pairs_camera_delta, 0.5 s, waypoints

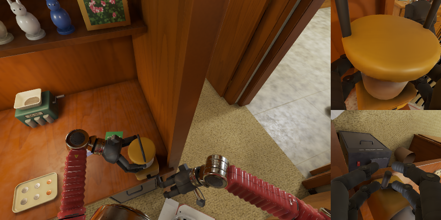R 10 297 632, -60 49 64, -67 13 -73, 19, tips 18 -18 146, 18 17 147, -18 18 147, -18 -18 146. L -89 178 635, 91 29 31, -2 76 -65, 70, tips 19 45 146, 18 -41 146, -18 -45 146, -18 43 146. Camera 756, 3 -58 -81

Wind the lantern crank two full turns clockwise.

R: position x=+10 y=-4 z=-23 rotation rx=-15.0 ry=+2.9 rz=+14.1 grip=+5 thumb thumb_x=+0 thumb_y=-2 thumb_z=+0 index index_x=+0 index_y=+3 index_z=+0 middle middle_x=+0 middle_y=+3 middle_z=+0 ring ring_x=+0 ring_y=-3 ring_z=+0 | L: position x=-15 y=-10 z=-9 rotation rx=-0.6 ry=+0.2 rz=-0.2 grip=-15 thumb thumb_x=-1 thumb_y=-34 thumb_z=-7 index index_x=+1 index_y=+51 index_z=-22 middle middle_x=+1 middle_y=+52 middle_z=-18 ring ring_x=+1 ring_y=-52 ring_z=-18
